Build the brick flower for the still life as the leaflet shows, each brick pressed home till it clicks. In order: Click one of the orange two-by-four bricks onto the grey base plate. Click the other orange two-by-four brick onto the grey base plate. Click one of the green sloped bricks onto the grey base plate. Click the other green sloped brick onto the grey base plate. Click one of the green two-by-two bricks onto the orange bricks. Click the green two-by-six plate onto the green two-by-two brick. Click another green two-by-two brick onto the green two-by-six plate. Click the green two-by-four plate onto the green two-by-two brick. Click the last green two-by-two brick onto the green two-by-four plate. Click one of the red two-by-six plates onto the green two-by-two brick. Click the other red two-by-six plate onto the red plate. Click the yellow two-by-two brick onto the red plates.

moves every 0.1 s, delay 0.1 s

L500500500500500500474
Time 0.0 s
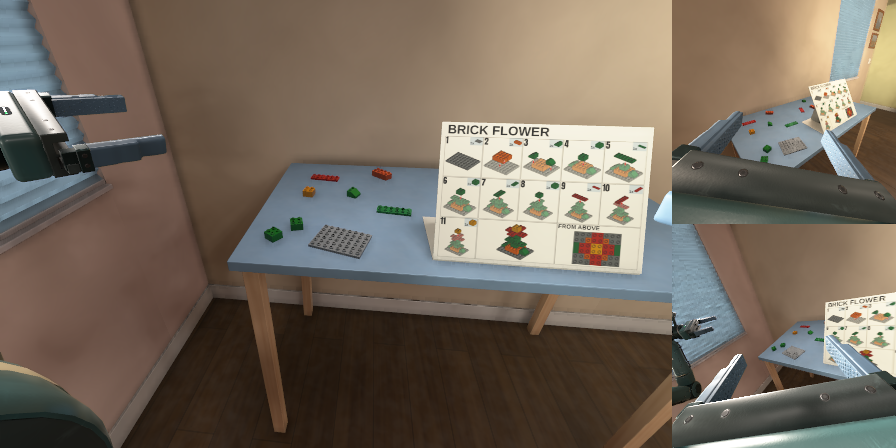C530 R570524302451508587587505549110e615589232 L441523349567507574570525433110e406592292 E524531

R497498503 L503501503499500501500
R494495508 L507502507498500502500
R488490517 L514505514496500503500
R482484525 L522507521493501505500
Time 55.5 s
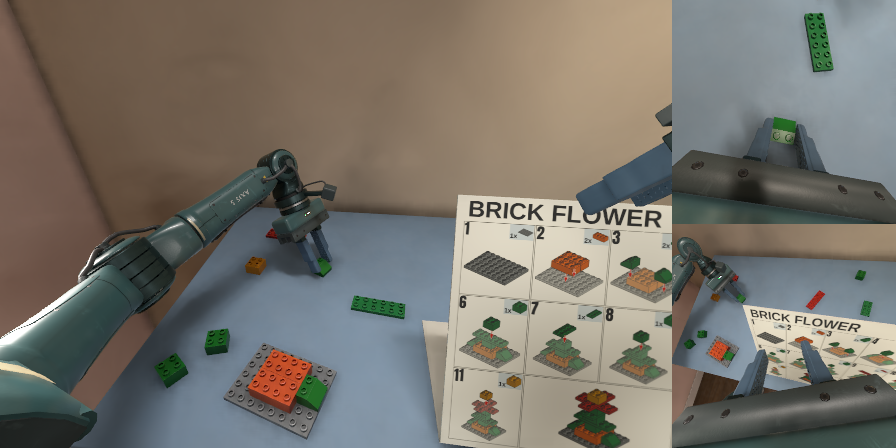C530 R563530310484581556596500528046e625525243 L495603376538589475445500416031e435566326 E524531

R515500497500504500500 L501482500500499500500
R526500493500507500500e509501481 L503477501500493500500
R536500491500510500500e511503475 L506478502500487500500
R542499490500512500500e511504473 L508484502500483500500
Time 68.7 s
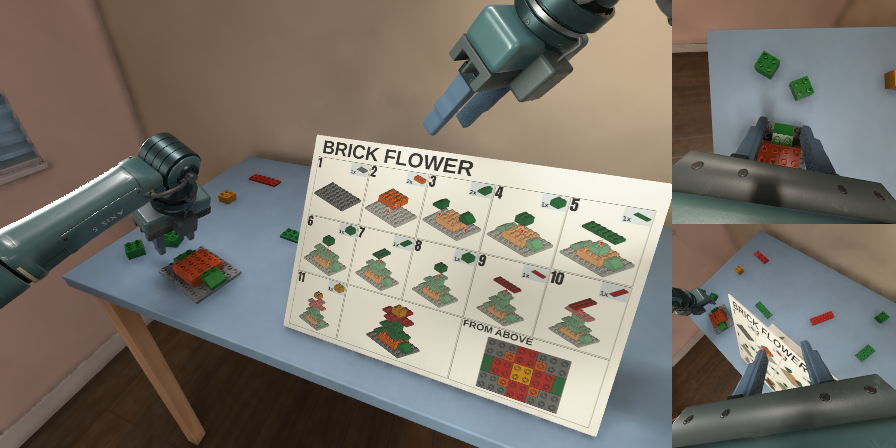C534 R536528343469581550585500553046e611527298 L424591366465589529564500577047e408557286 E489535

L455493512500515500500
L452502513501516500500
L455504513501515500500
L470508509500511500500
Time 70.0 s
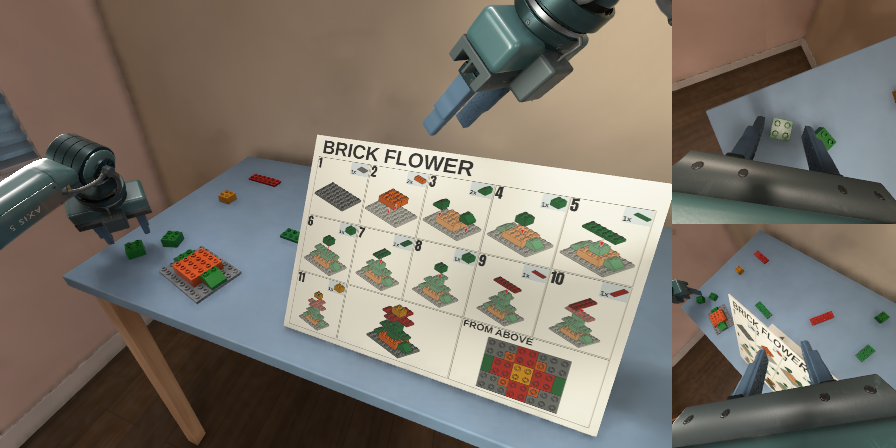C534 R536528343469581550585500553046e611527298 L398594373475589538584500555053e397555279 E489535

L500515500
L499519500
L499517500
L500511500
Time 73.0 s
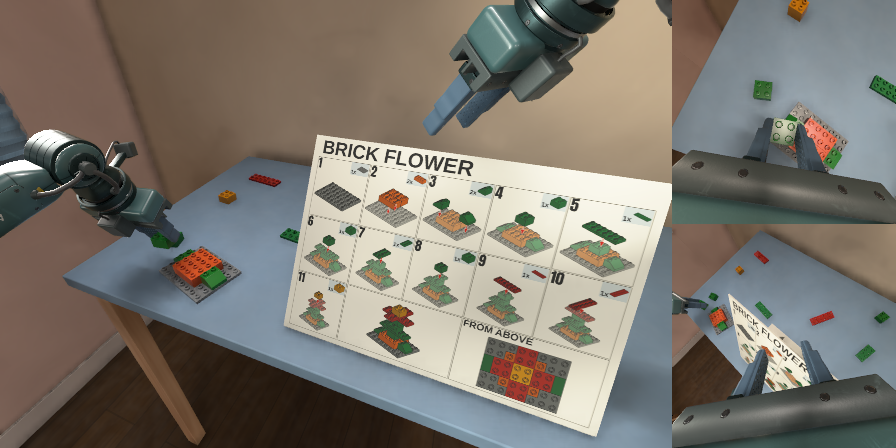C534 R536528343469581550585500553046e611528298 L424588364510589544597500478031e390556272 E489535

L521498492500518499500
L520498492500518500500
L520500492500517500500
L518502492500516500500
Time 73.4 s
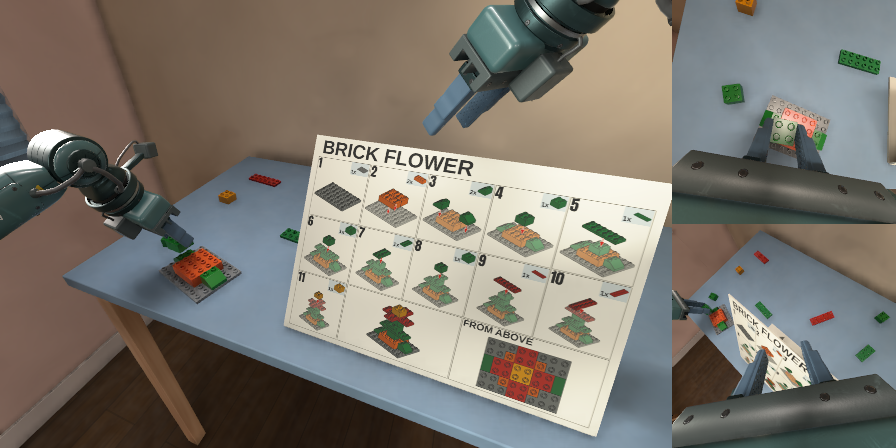C534 R536528343469581550585500553046e611528298 L433587361522589540588500452031e390556272 E489535

L513506494499512500500
L508509497499507500500
L503508499
L500506500
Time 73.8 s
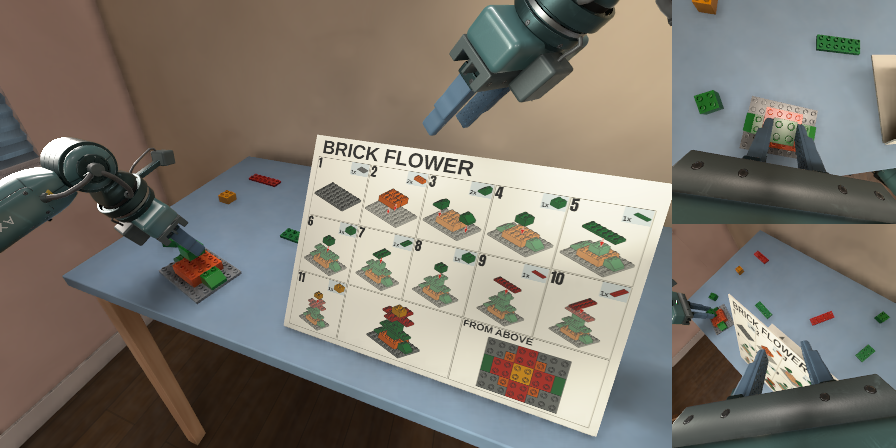C534 R536528343469581550585500553046e611527298 L438590358528589535579499439031e391558273 E489535

hold
hold
L500500500
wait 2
L500506500
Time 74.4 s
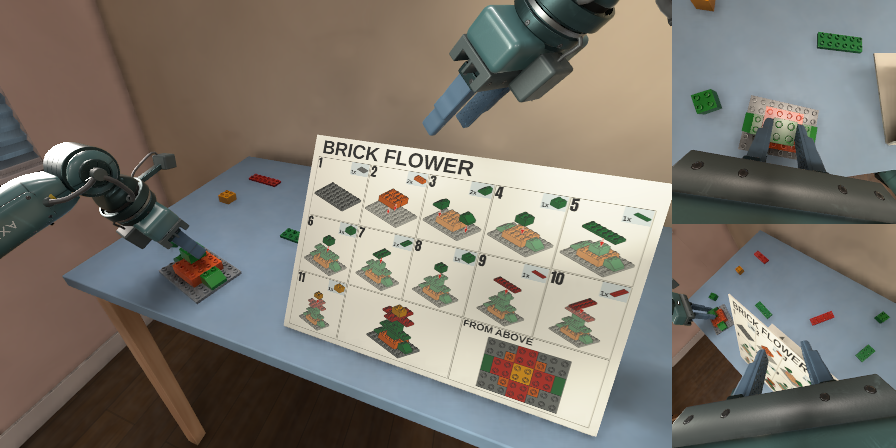C534 R536528343469581550585500553046e611528298 L438591358528589536580499439031e391558273 E489535

L501510500
L500509500
L500505501
L500503501
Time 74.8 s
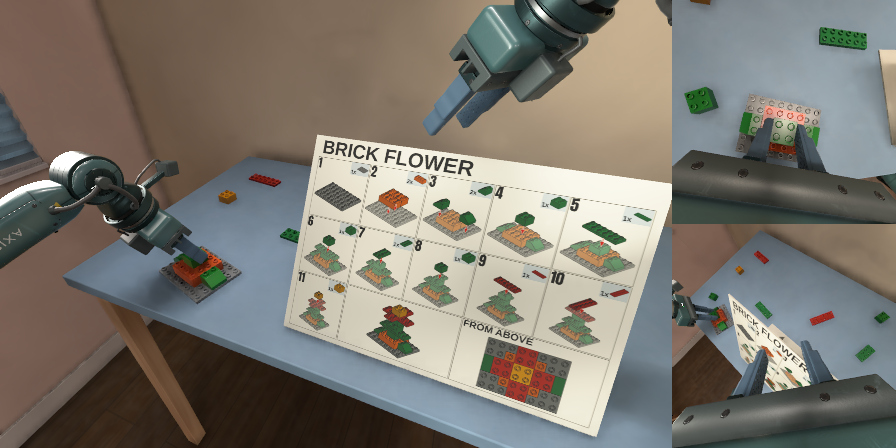C534 R536528343469581550585500553046e611528298 L438594358528589536580499440031e391560272 E489535

L500502500
L500502500
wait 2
L500507499500500501500
L500512499
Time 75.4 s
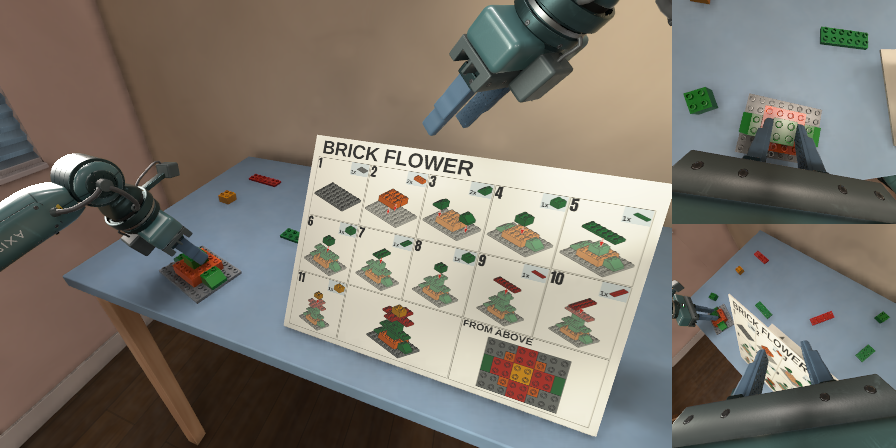C534 R536528343469581550585500553046e611528298 L438594359528589536580500440031e391560272 E489535

L499517498498500501500
L499519498
L499520498
hold
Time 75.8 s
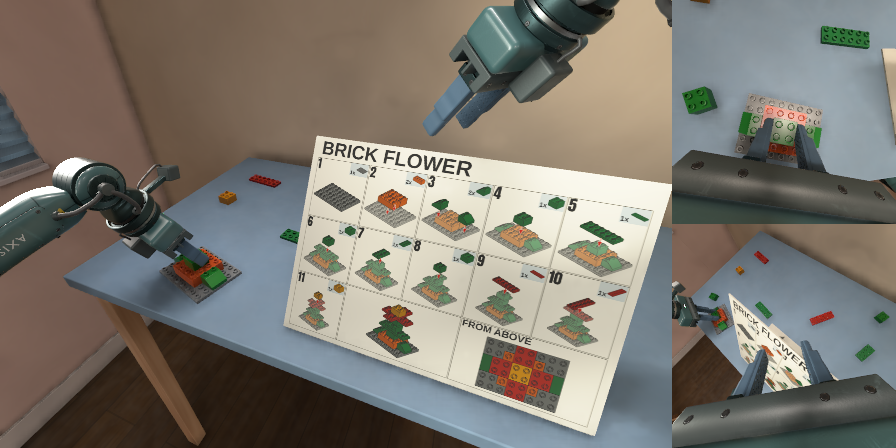C534 R536528343469581550585500553046e611528299 L438595359528589537580500440031e391561273 E489535

hold
L499511499498500501500
L500503500499500501500
L500501500
L500501500500500501516
hold
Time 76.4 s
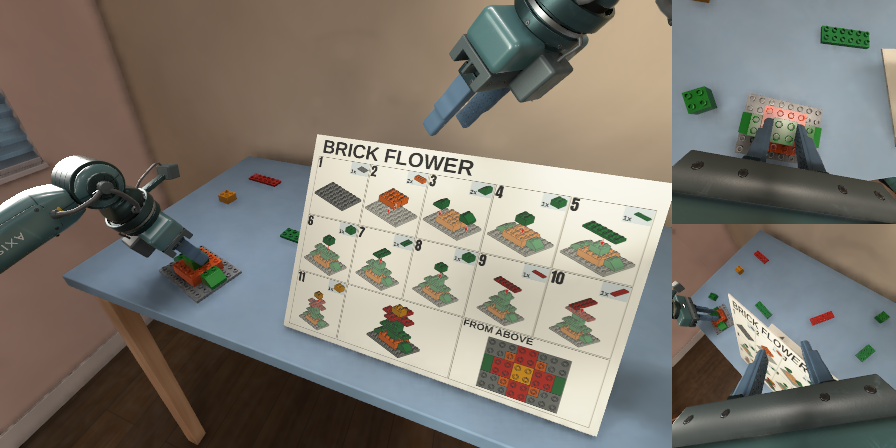C534 R536528343469581550585500553046e611527298 L438595359528589536580500440031e391560272 E489535

hold
hold
hold
hold
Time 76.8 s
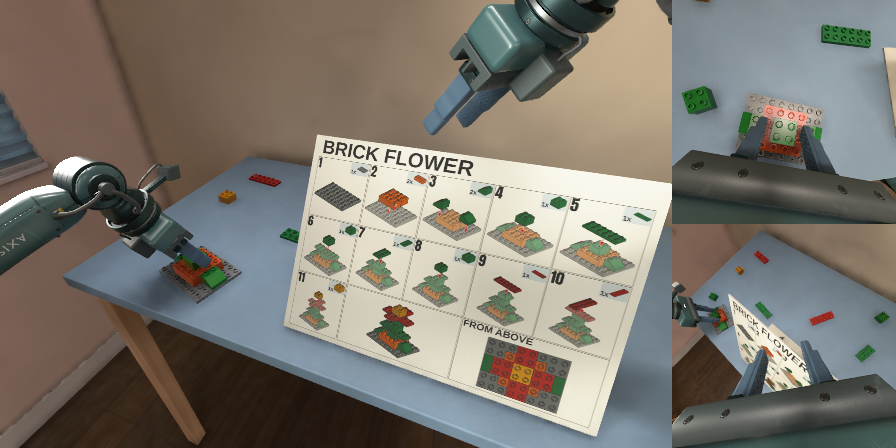C534 R536528343469581550585500553046e611527298 L438595359527589536580500440047e391560272 E489535

L500491500
L502482501
L511476506500499499500
L521476512501498499540
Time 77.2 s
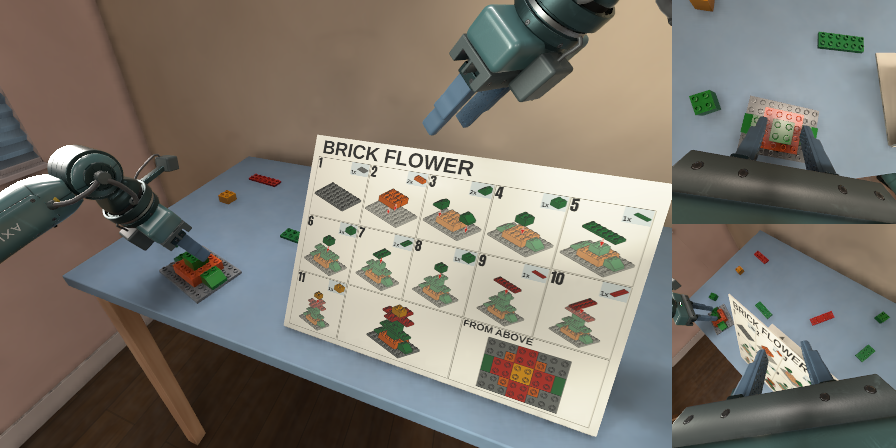C534 R536528343469581550585500553046e611527298 L439590359527589536580500440047e392559273 E489535

L533487519502497499540
L542501523502496499540
L546507526502496498540
L545507526503496498540
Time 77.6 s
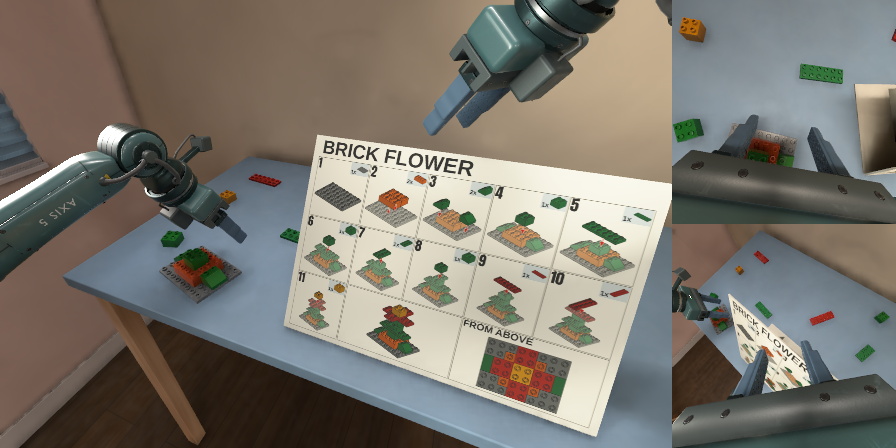C534 R536528343469581550585500553046e611527298 L454587368527588540583500444074e401556282 E489535

L545507526503495498500
L545508526503495498500
L544509525503496499500
L540510523503496499500
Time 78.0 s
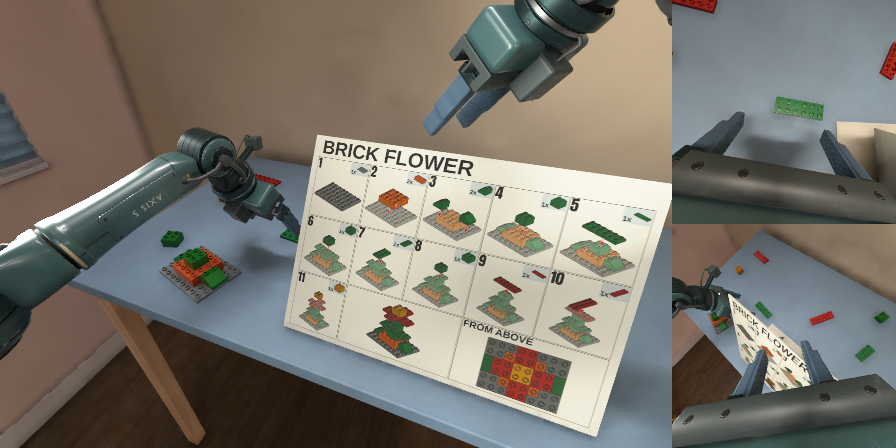C534 R536528343469581550585500553046e611527298 L474590379527585544586499449110e418556291 E489535

L528513516503497499500
L513514508
L503512503
L501507501
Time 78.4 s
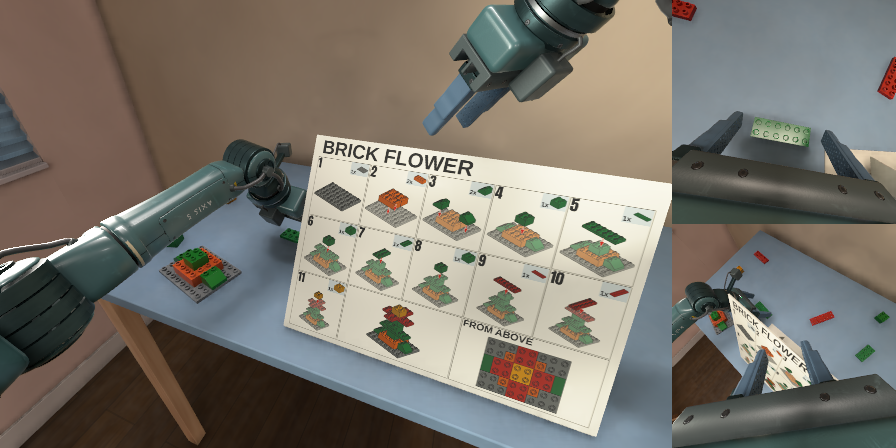C534 R536528343469581550585500553046e611527298 L484595385526584548588500452110e431556295 E489535

L500504500
hold
hold
hold
L500506500
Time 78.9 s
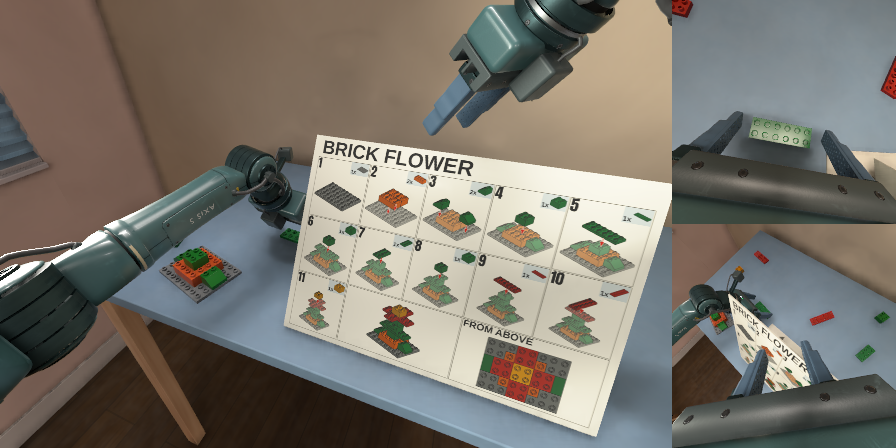C534 R536528343469581550585500553046e611527298 L484597385526584548588500452110e431557295 E489535

L500512500500499500500
L501515500
L501513500
L500508500
